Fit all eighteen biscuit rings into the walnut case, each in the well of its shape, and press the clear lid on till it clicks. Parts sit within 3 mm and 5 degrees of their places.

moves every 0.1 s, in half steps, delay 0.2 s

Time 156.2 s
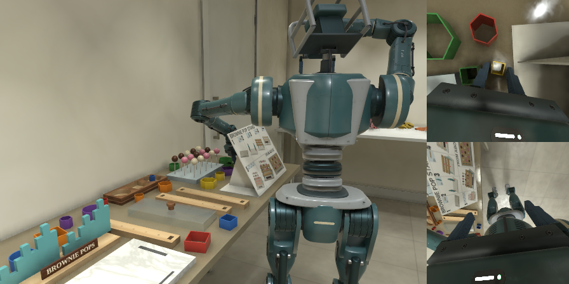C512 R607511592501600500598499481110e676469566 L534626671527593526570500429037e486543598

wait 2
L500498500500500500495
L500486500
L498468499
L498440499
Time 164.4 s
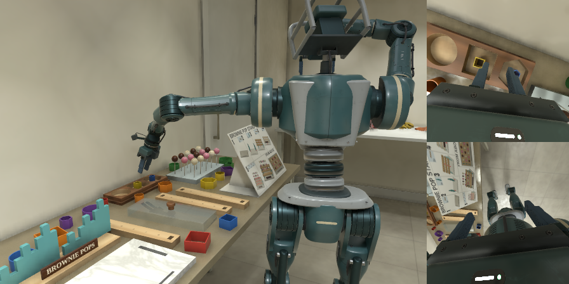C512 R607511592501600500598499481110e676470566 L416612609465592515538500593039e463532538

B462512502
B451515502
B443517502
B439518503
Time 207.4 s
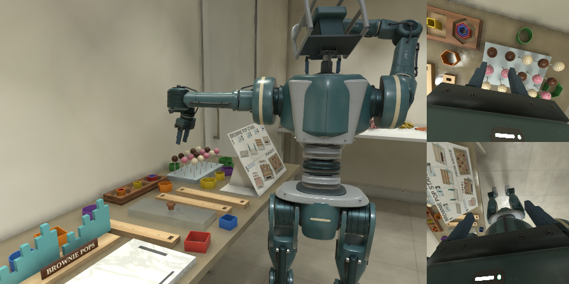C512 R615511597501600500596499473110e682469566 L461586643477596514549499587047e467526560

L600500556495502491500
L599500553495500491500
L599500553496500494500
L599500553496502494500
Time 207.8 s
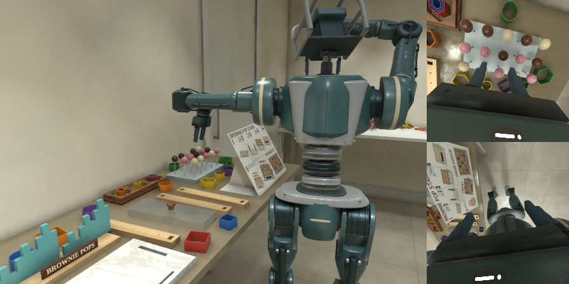C512 R615511597500600500596500473110e682470566 L482587655482598511549500587047e469529575

L598502555497502492500
L598508555497500492500
L594520553496500494500
L581548545496502494500
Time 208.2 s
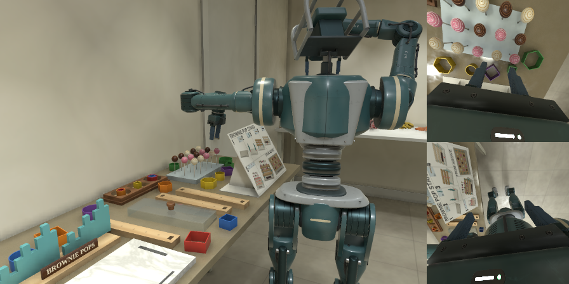C512 R615511597501600500596499473110e682470566 L500587664486599508550500587047e476531592

L562576534e542518551
L541596521499500497500
L526598515499500497500
L513592506
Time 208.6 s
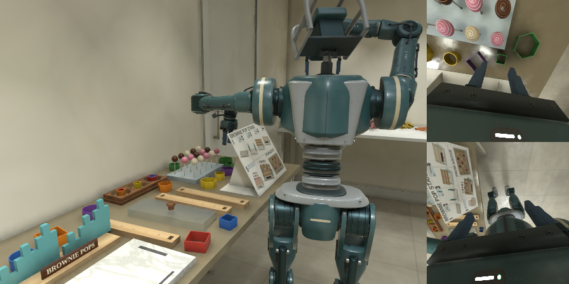C512 R615511597501600500596499473110e682470566 L518599674490599505550500587047e486535606

L505576503
L502554501
L502532501
L500514500
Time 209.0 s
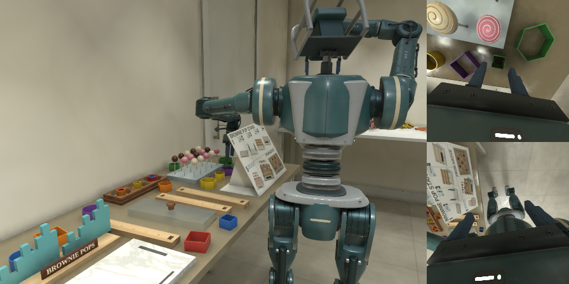C512 R615511597501600500596499473110e682470566 L521615676491600504550500587047e490541610

L500504500
hold
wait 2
L498506504
L497514505500498500500
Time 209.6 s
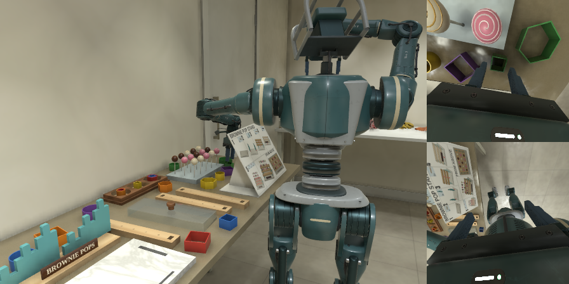C512 R615511597500600500596499473110e682470566 L521619676491600505550500587047e491543610

L498522504
L497526501
L497526501
L499522502
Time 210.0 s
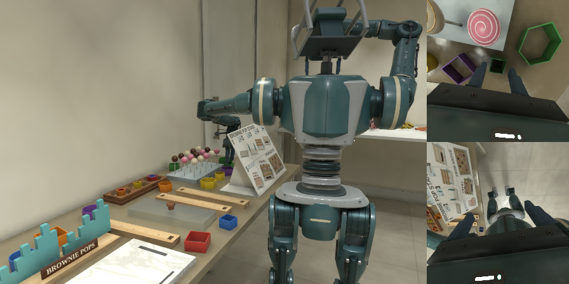C512 R615511597500600500596499473110e682470566 L521622677491600505549500587047e492544611

L502514501
L500510500
hold
L500502500
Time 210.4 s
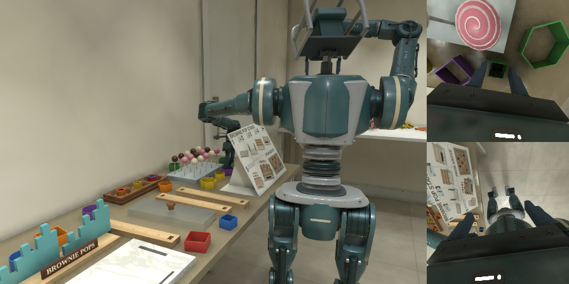C512 R615511597500600500596499473110e682470566 L520626677491600505549500587047e493545611

hold
L500500500501498498485
hold
L500500500500500500500
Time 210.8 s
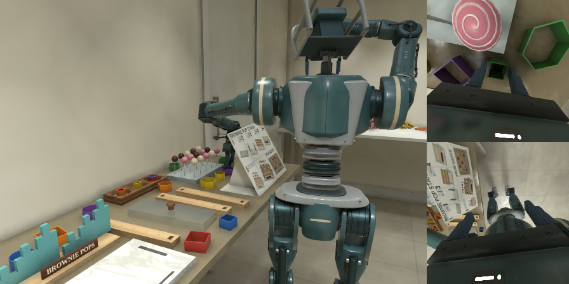C512 R615511597500600500596499473110e682470566 L520627677491600505549500587047e494546611

hold
hold
L500498500500500500496
L500490500
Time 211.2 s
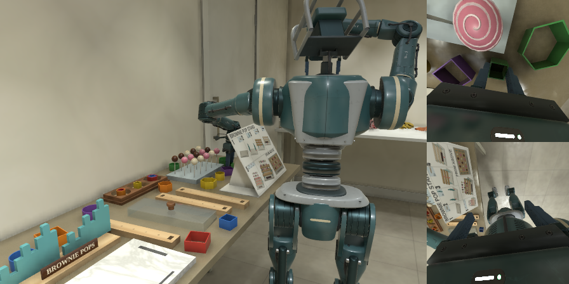C512 R615511597501600500596499473110e682470566 L520627677492600505549500587035e493546611

L500476500
L505454498
L513430495500498500500
L512408493500496500500
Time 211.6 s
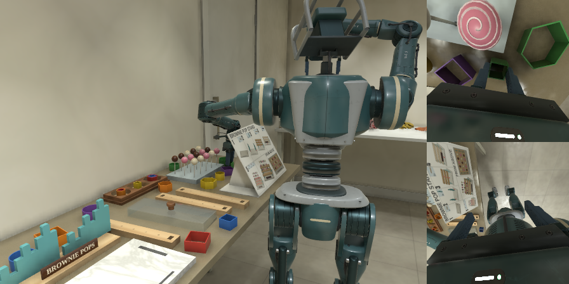C512 R615511597500600500596499473110e682470566 L520625677492600505549500587035e493545611

L504394491500494500500
L485392484500490500500
L468398474500486500500
L445420461498478499500
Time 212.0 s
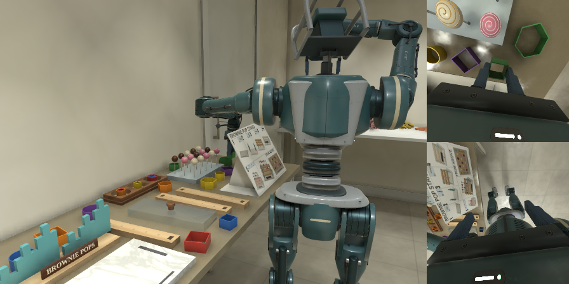C512 R615511597500600500596499473110e682470566 L522607676492600505547499588035e489539609

L425450449498468499500
L410478438498462499500
L404494432500460500500
L404500432499460502500
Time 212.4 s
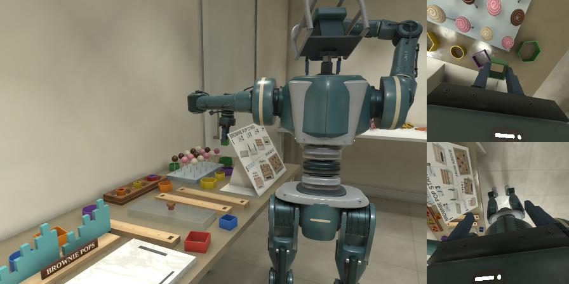C512 R615511597500600500596500473110e682470566 L512590668491600504533499595035e481533600

L403502434497460501500
L405502435498462499500
L404502432500462500500
L404500432500460500500e479488424
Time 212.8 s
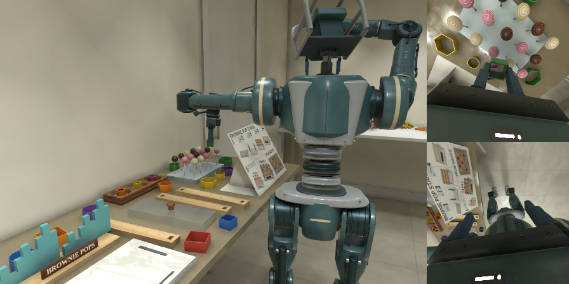C512 R615511597500600500596500473110e682470566 L492589654490600501504500600035e472530583

L405500433500460500500e483494428
L405500435500460500500
L405500435500460500500
L404502432497460501500
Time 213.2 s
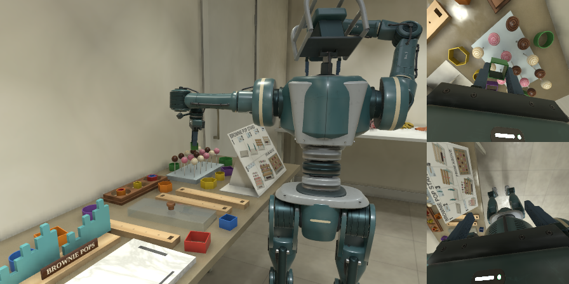C512 R615511597500600500596500473110e681470565 L472589640491600498476499597035e467528567

L404500432499460502500
L405500435500462500500e500496453
L405500435500462500500e501500461
L405500435500460500500e502500468
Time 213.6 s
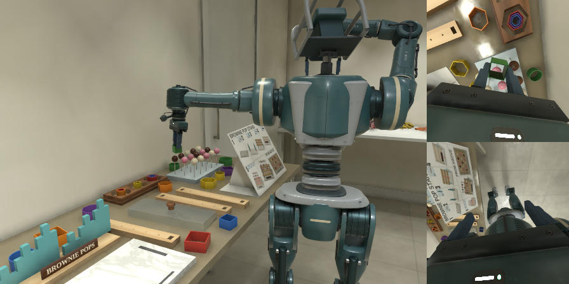C512 R615511597500600500596500473110e681470566 L452589626491600495449500586035e466525555

L405500435499460502500e501498478
L408512437499462502500e501500489
L414530439499464502500e501504498
L424554446499470502500e498514510
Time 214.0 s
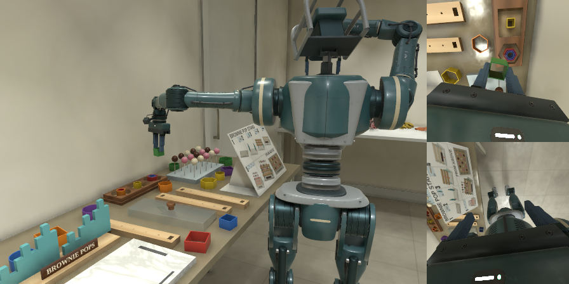C512 R615511597500600500596499473110e682470566 L432589612494600493427500569035e467525548

L437576459500478500500e499520522
L455584474500488500500e496522531
Re499502502 L466578482500494500500e500524533
L479560492
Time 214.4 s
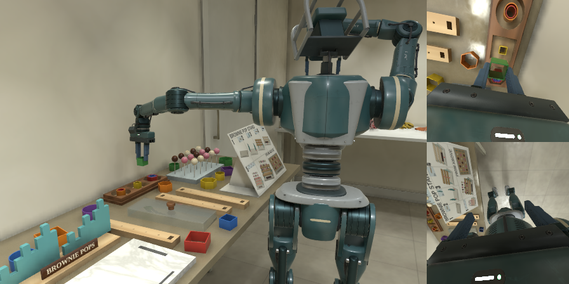C512 R615510597500600500596500473110e682470566 L417600601496600492414500551035e466527550

L489540495
L496522498501500503500
L498510499
L500502500500500500500
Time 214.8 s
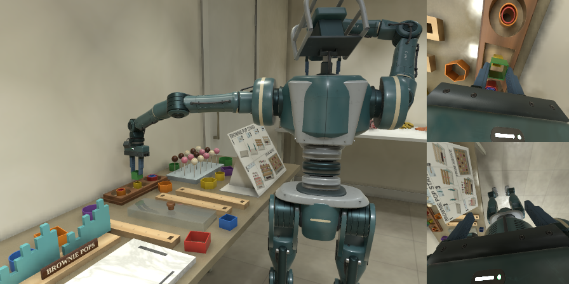C512 R615511597500600500596499473110e682470566 L412613599496600492413500548035e466532557

hold
hold
hold
L503502499
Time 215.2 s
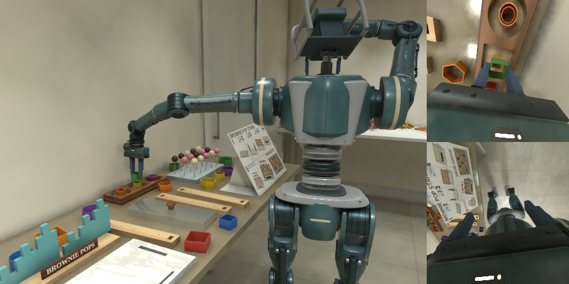C512 R615511597500600500596499473110e682470566 L411614599495600492412500548035e466532557

L503504499498500499500
L502508496497498501500
L501510498
L501512498
L499510502
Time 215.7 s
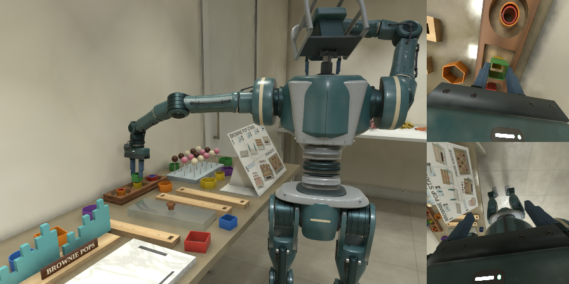C512 R615511597500600500596499473110e682470566 L412615598495599491412500548035e466532558

L499510502
L499510502
L500512500
L500512500
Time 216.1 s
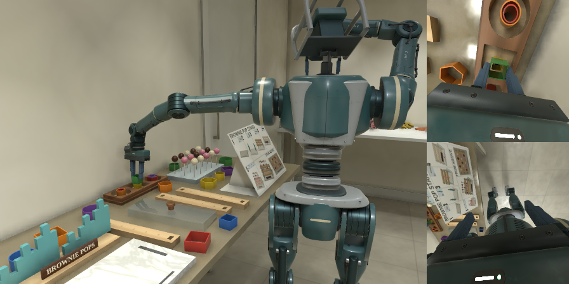C512 R615511597500600500596499473110e682470566 L412618598495599491412500548035e466532559

L500512500
L500510500
L500510500
L500512500
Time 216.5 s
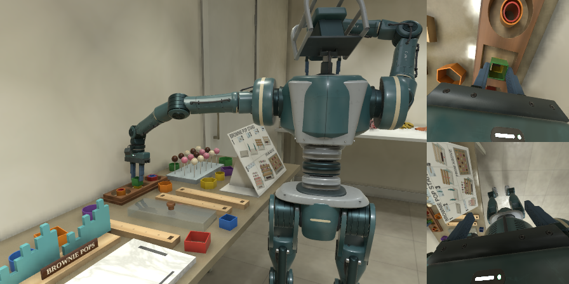C512 R615511597500600500596499473110e682470566 L412620598495599491412500548035e467533560

L500512500
L500510500
L500510500
L500512500
